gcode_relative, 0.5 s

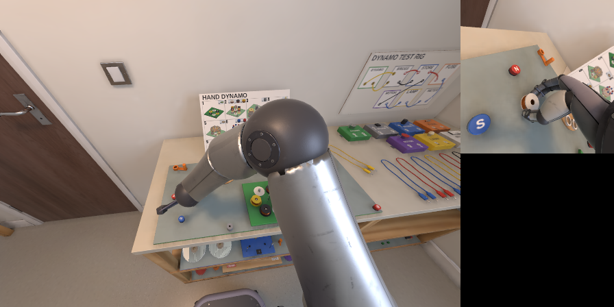R 453 90 26, 0 0 -100, 99 14 0, 29, tips 13 17 104, 20 59 106, 5 59 105, -8 34 55. Base. Camera 132 -11 544, 72 -9 -69, -13 -99 0

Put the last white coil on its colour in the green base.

G91 G1 X-0.3 Y-47.0 Z31.5 A0.0 B0.0 C0.0 S13.7
M100 (thumb) 0.5 2.1 0.0
M100 (index) 0.6 -2.1 -0.1
M100 (middle) 0.0 -1.6 -0.3
M100 (ring) 0.0 0.0 -3.0
